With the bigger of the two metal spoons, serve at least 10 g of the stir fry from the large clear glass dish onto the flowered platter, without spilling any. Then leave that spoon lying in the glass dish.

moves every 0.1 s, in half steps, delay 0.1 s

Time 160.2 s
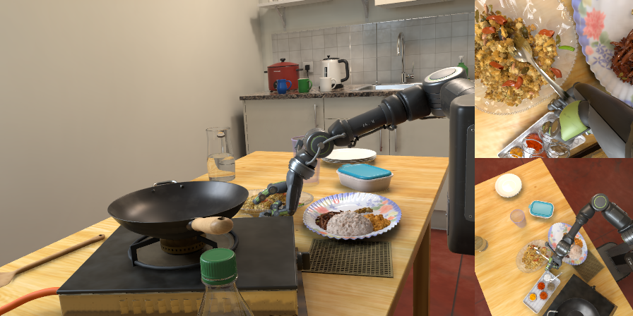C512 R510588517405529508529595490023t516530613i526569614m507570614r488546564l474544558e617524503

hold
hold
hold
hold
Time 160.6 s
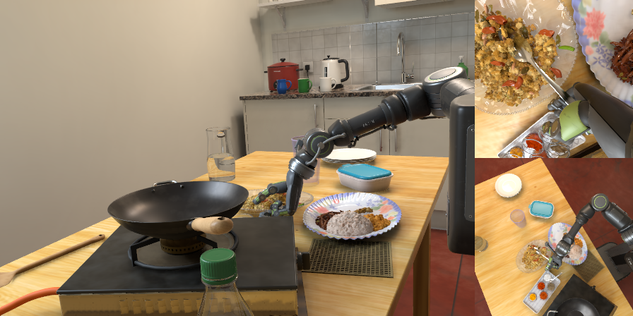C512 R510588517405529508529595490023t516530613i526569614m507570614r488546564l474544558e617524503

hold
hold
hold
hold
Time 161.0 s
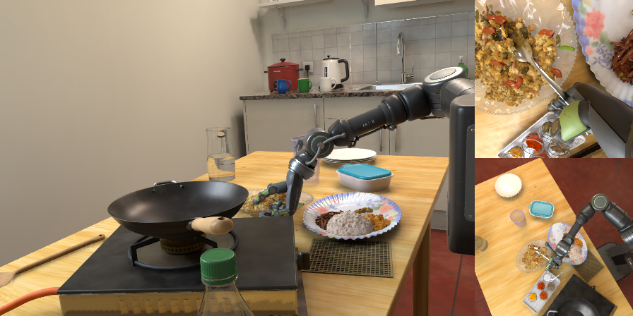C512 R510588517405529508529595490023t516530613i526569614m507570614r488546564l474544558e617524503

hold
hold
hold
hold
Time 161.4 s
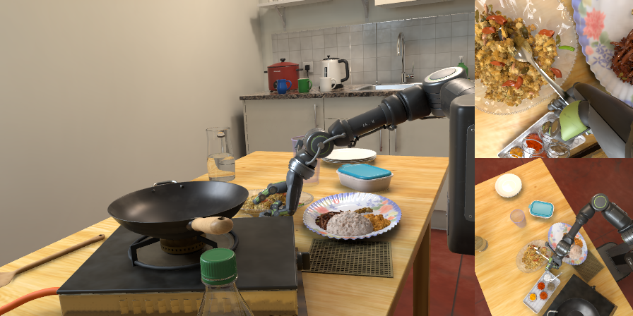C512 R510588517405529508529595490023t516530613i526569614m507570614r488546564l474544558e617524503

hold
hold
hold
hold
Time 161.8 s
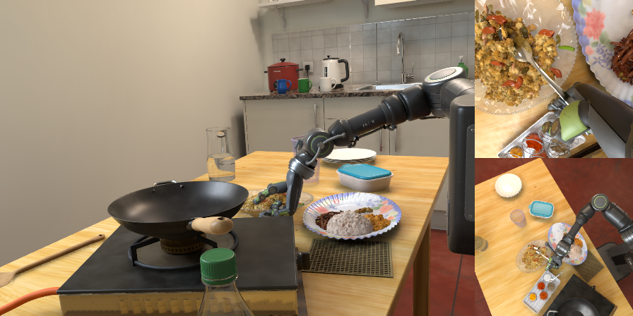C512 R510588517405529508529595490023t516530613i526569614m507570614r488546564l474544558e617524503

hold
hold
hold
hold
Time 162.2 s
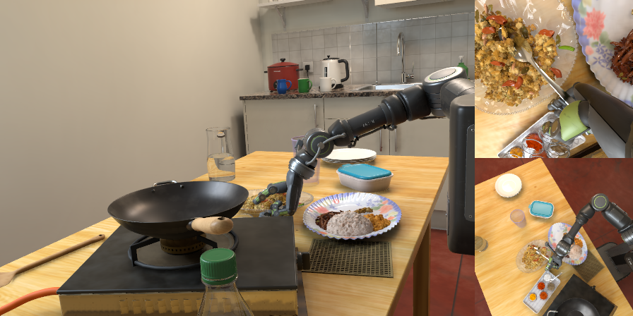C512 R510588517405529508529595490023t516530613i526569614m507570614r488546564l474544558e617524503

hold
hold
R504498498499500497500
R511498498500500493500
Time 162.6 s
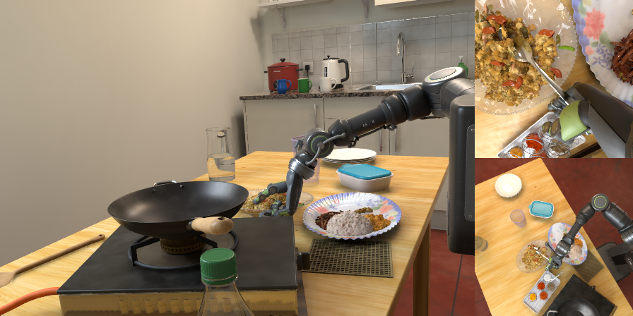C512 R510588517405529508529595490023t516530613i526569614m507570614r488546564l474544558e617524503

R518500497498498489500
R524500496496496483500
R527498496493492481500
R528496494492490478500
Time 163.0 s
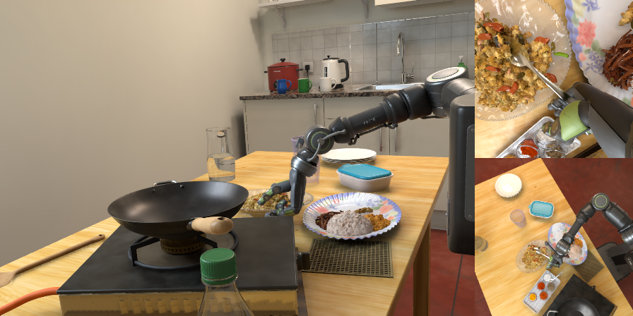C512 R514589517407537505537592489023t516530613i526569614m507570614r488546564l474544558e618524503

R528494497492490478500
R525492497494490480500
R520490499495492482500
R516492498496494488500
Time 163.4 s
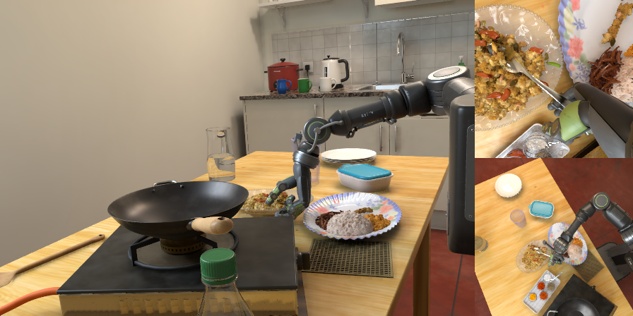C512 R520588517413549497549586488024t516530613i526569614m507570614r488546564l474544558e618523503

R508496498497498493500
hold
hold
hold
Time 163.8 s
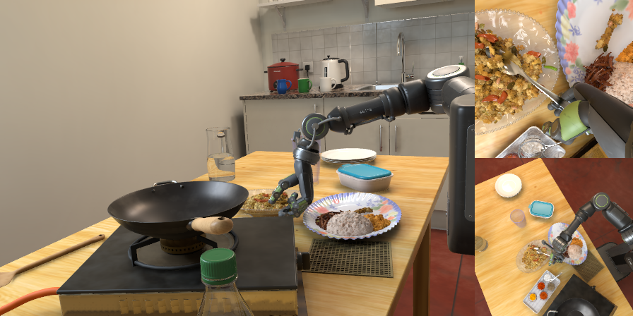C512 R521588517415553495553584487024t516530613i526569614m507570614r488546564l474544558e618522503

hold
hold
hold
hold
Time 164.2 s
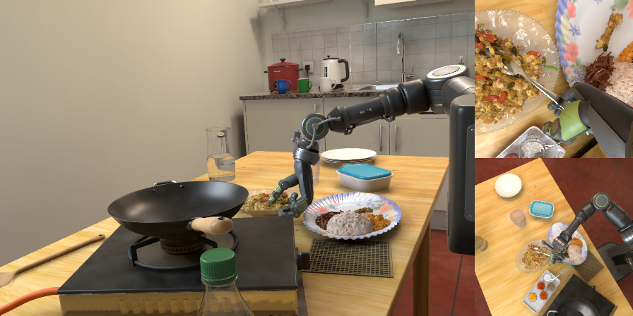C512 R521588517415553495553584487024t516530613i526569614m507570614r488546564l474544558e618522503

hold
hold
hold
hold
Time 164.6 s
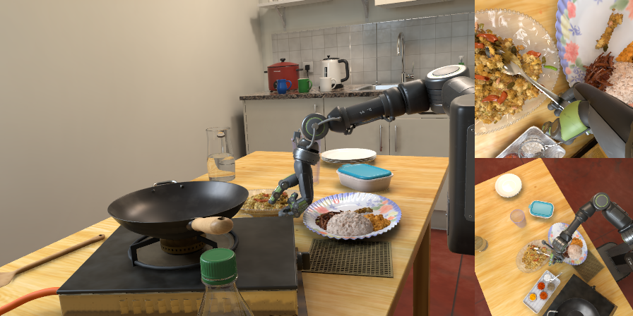C512 R521588516415553495553584487024t516530613i526569614m507570614r488546564l474544558e618522503

hold
hold
hold
hold
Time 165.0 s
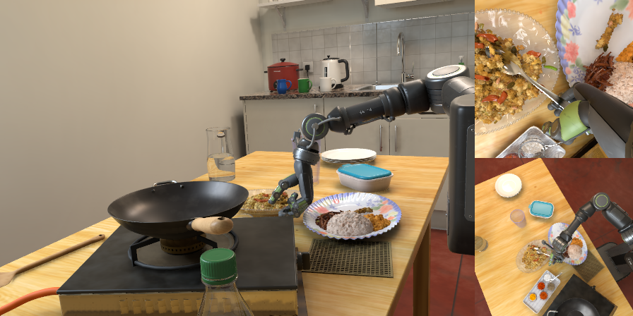C512 R521588517415553495553584487024t516530613i526569614m507570614r488546564l474544558e618522503

hold
hold
hold
hold
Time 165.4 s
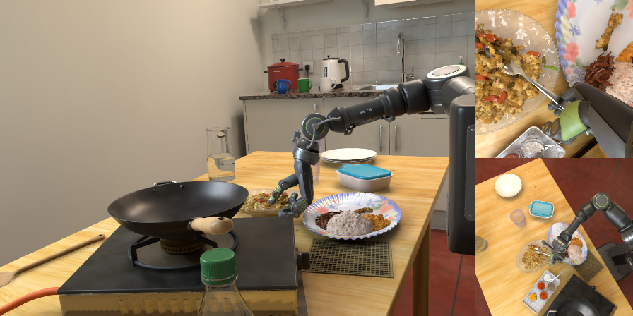C512 R521588517415553495553584487024t516530613i526569614m507570614r488546564l474544558e618522503

hold
hold
hold
hold
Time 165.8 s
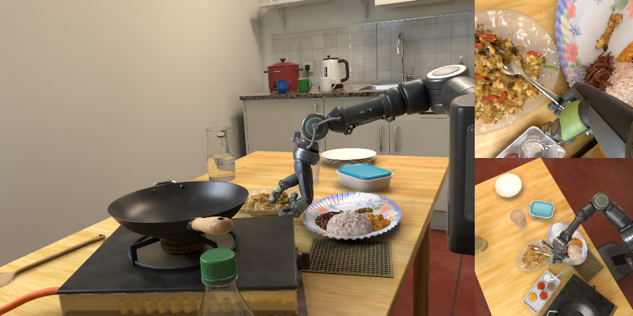C512 R521588517415553495553584487024t516530613i526569614m507570614r488546564l474544558e618522503

hold
hold
hold
hold
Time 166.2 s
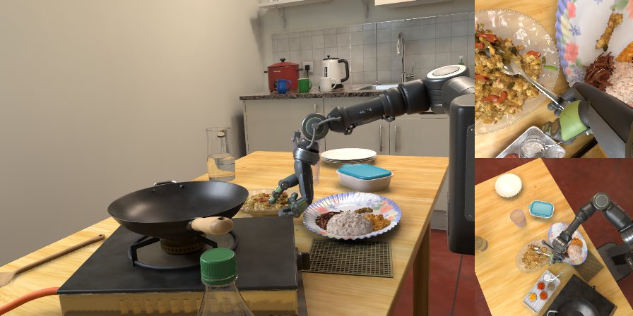C512 R521588517415553495553584487024t516530613i526569614m507570614r488546564l474544558e618522503

hold
hold
hold
hold
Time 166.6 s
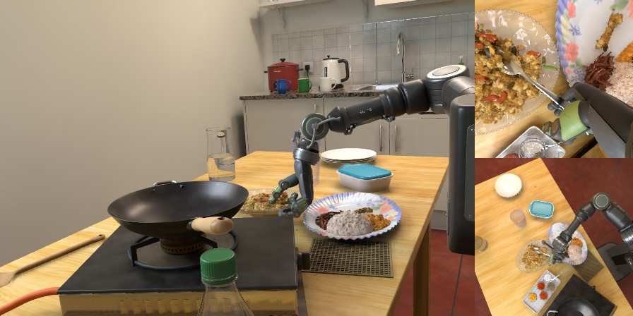C512 R521588517415553495553584487024t516530613i526569614m507570614r488546564l474544558e618522503

hold
hold
hold
hold
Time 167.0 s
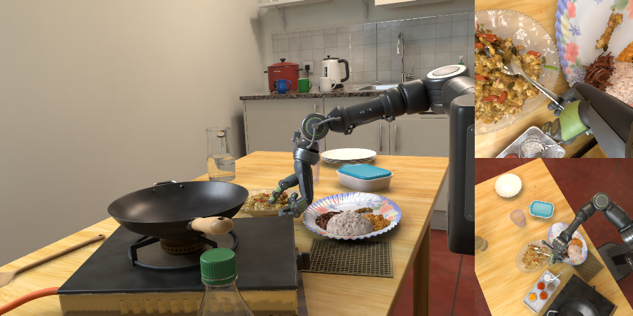C512 R521588517415553495553584487024t516530613i526569614m507570614r488546564l474544558e618522503

hold
hold
hold
hold
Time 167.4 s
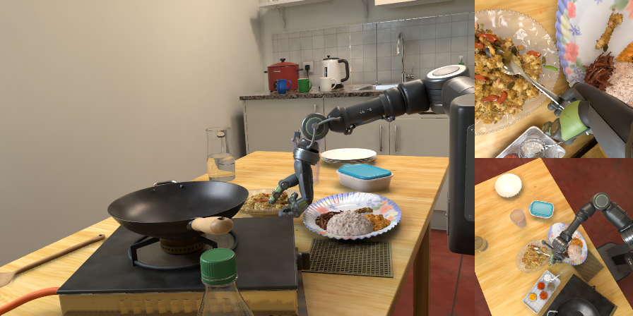C512 R521588517415553495553584487024t516530613i526569614m507570614r488546564l474544558e618522503

hold
hold
hold
hold
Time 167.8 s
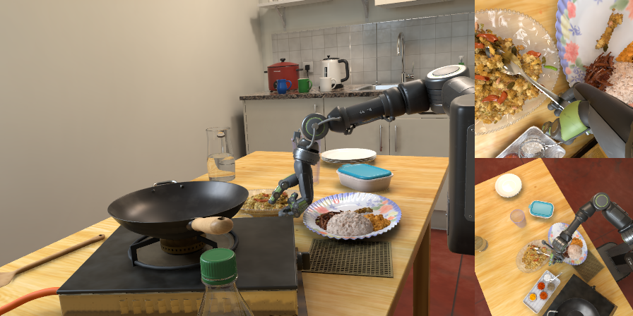C512 R521588517415553495553584487024t516530613i526569614m507570614r488546564l474544558e618522503

hold
hold
hold
R495496497
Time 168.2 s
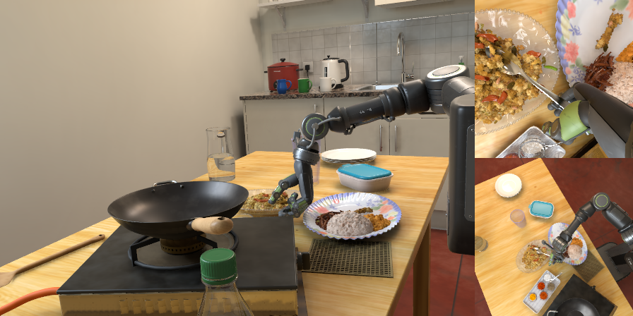C512 R521588517415553495553584487024t516530613i526569614m507570614r488546564l474544558e618522503

R489494498501502503500
R481490497502506508500
R476488497500508514500
R473488497500512519500
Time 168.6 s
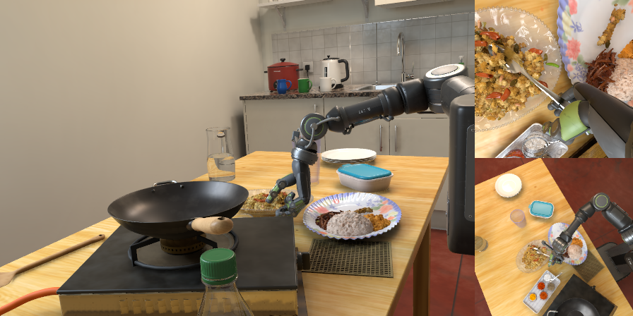C512 R519587516414550497550585486024t516530613i526569614m507570614r488546564l474544558e617522503

R474492500500514522500
R477496502501516524500
R480498501501516524500
R482500503500518526500
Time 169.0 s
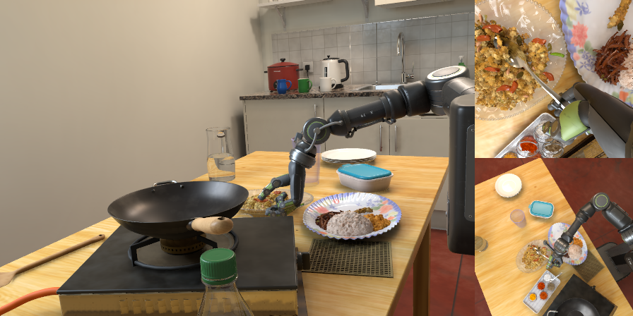C512 R514585517407538506536592482024t516530613i526569614m507570614r488546564l474544558e618523503

R483502504501516524500
R486506503501516524500
R492510502501514520500
R496514500500510514500
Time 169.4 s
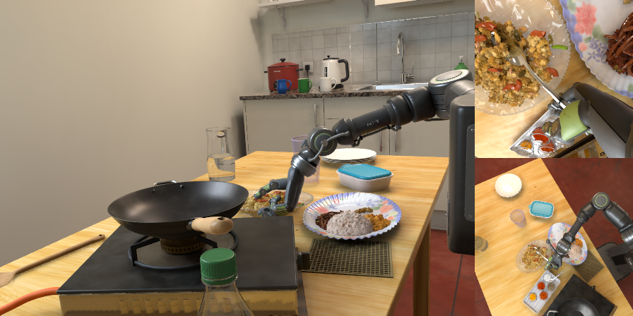C512 R511586518404522516519596479024t516530613i526569614m507570614r488546564l474544558e620525503

R498514499
R498512499500502504500
hold
R501502498
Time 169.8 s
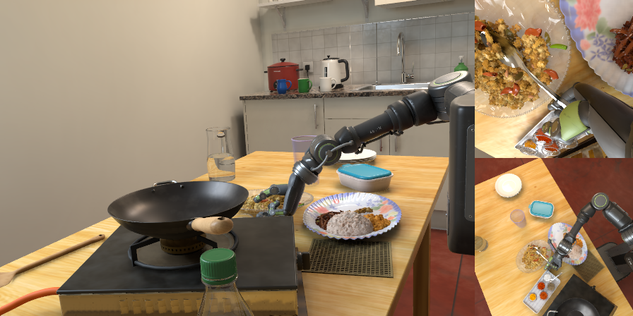C512 R510588518403517519513597478023t516530613i526569614m507570614r488546564l474544558e620526503

R501500498
hold
hold
hold
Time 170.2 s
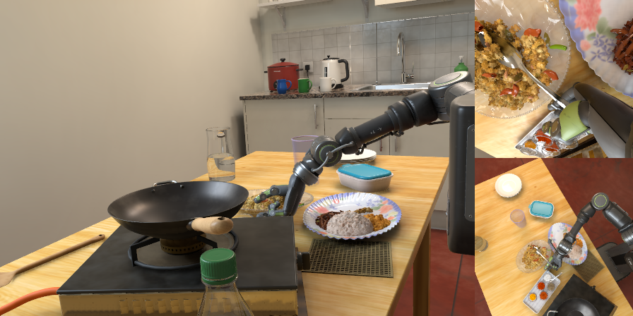C512 R510588518403517519513597478023t516530613i526569614m507569614r488546564l474544558e620526503

hold
hold
Rm501501500
hold
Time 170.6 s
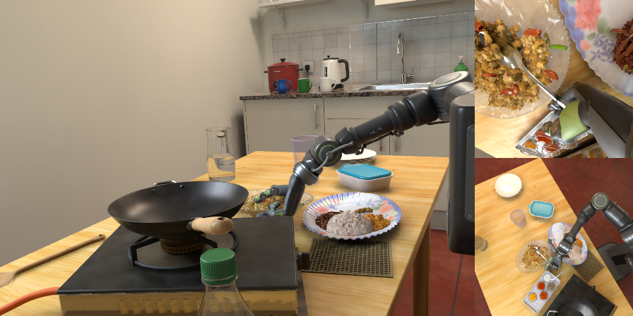C512 R510588518403517519513597478023t516530613i526569614m507569614r488546564l474544558e620526503

hold
Rm500501501
hold
hold
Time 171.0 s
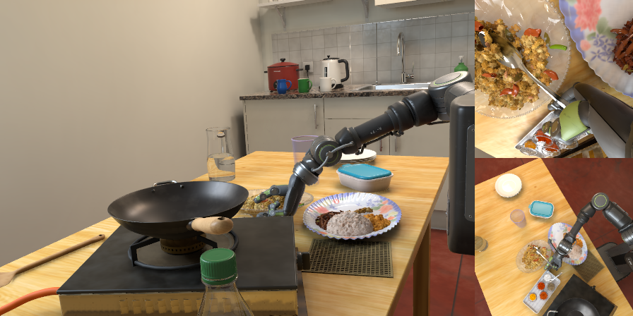C512 R510588519403517519513597478023t516530613i526569614m507569614r488546564l474544558e620526503

hold
Rm500502500
hold
hold
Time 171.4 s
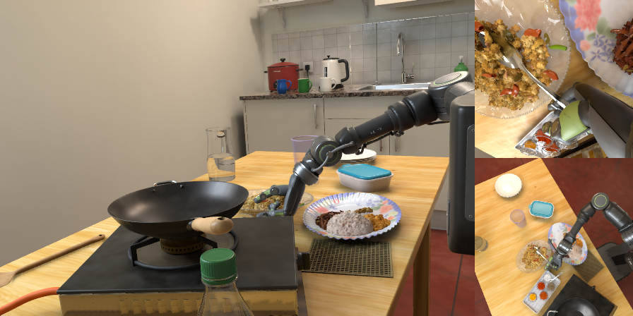C512 R510588519403517519513597478023t516530613i526569614m507569615r488546564l474544558e620526503

hold
hold
hold
hold
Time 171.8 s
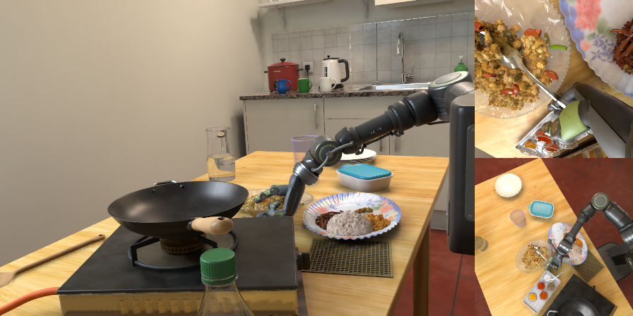C512 R510588519403517519513597478023t516530613i526569614m507569614r488546564l474544558e620526503

Rm499502501
hold
hold
hold
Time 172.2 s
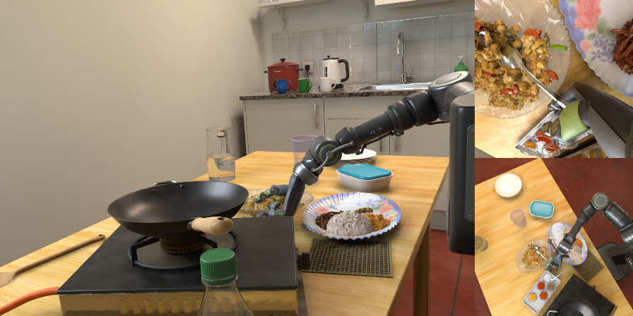C512 R510588519403517519513597478023t516530613i526569614m506569615r488546564l474544558e620526503

Rm500502500
hold
hold
Rm501502500
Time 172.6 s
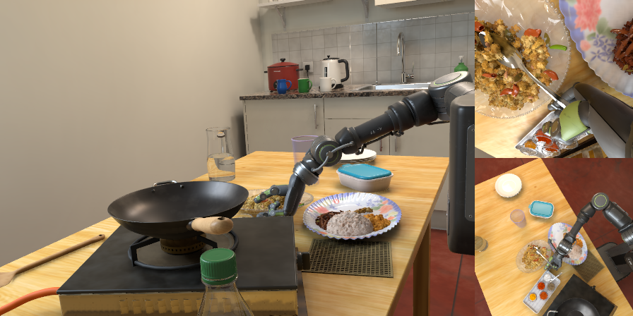C512 R510588519403517519513597478023t516530613i526569614m506570614r488546564l474544558e620526503

hold
hold
hold
Rm500502501
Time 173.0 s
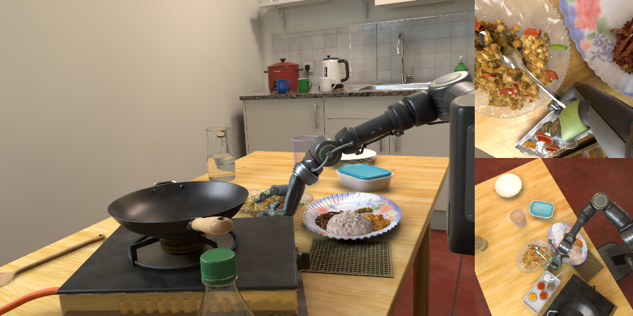C512 R510588518403517519513597478023t516530613i526569614m507570614r488546564l474544558e620526503

hold
hold
hold
hold
